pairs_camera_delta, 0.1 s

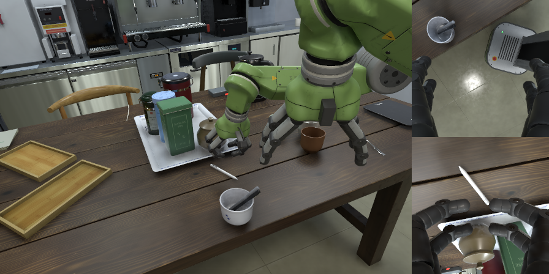R 60 46 783, -12 69 72, -97 9 -25, 22, tips 18 -19 131, 18 18 130, -18 18 130, -18 -18 130. L 174 22 433, 15 69 71, 98 -1 -20, 126, tips 18 74 147, 18 -74 147, -18 -74 147, -18 74 147. Camera 527, -7 -87 -49

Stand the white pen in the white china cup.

R: position x=-5 y=+15 z=+14 rotation rx=+1.1 ry=-4.3 rz=-4.8 thumb thumb_x=+0 thumb_y=+0 thumb_z=+0 index index_x=+0 index_y=+1 index_z=+0 middle middle_x=+0 middle_y=+0 middle_z=+0 ring ring_x=+0 ring_y=-1 ring_z=+0 | L: position x=+0 y=+0 z=+0
